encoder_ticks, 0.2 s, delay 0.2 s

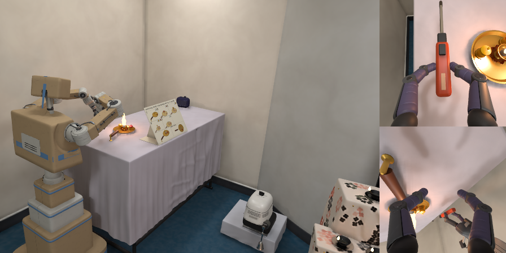R joints 114 3 -89 86 -65 6 65, 445 61 1013, 27 45 -85, -45 84 30, 61, tips 0 -39 146, 0 39 147. L joints 108 23 -100 65 -61 -8 -140, 656 235 989, 62 -7 -78, -5 -100 6, 23, tips 0 20 145, 0 -19 146. Torso joints 430. Base. Camera -935 -1582 1765, 81 49 -33, 53 -84 6
3342,2086,1039,3025,1306,2120,2786,61,0,-39,146,0,39,147,3281,2314,913,2784,1353,1958,455,23,0,20,145,0,-19,146,430,0,0,2048

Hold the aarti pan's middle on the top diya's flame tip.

3448,1993,951,2975,1272,2214,2431,62,0,-39,146,0,39,147,3222,2218,859,2603,1438,1944,401,9,0,-8,131,0,18,125,430,0,0,2048
